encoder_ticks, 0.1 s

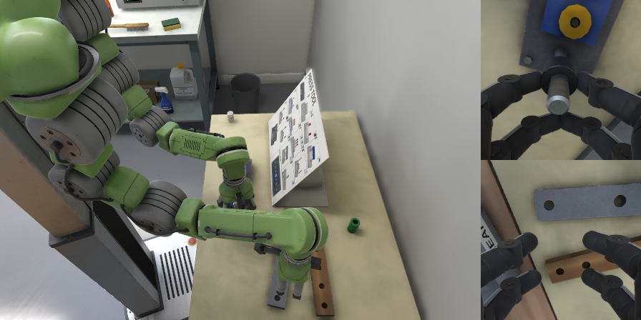R joints 36 -24 68 64 128 137 37, 386 -421 149, 0 0 -100, 58 82 0, 37, tips 18 -27 147, 18 26 147, -18 26 147, -18 -26 146. L joints -54 14 7 88 134 134 0, 332 -174 99, -2 -8 -100, 100 -9 -1, 23, tips 19 18 147, 18 -21 146, -18 -5 141, -18 6 141. Torso joints 828. Base. Camera 219 -643 927, 17 61 -77, 94 -33 -5
2459,1777,2819,2771,3506,3608,2471,37,18,-27,147,18,26,147,-18,26,147,-18,-26,146,1434,2205,2125,3053,3574,3571,2049,23,19,18,147,18,-21,146,-18,-5,141,-18,6,141,828,0,0,2048

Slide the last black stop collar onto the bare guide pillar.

2459,1778,2819,2771,3506,3608,2471,37,18,-26,147,18,27,147,-18,26,147,-18,-26,146,1434,2210,2090,3029,3634,3477,2107,8,19,-4,138,18,11,131,-18,9,134,-18,-8,134,828,0,0,2048
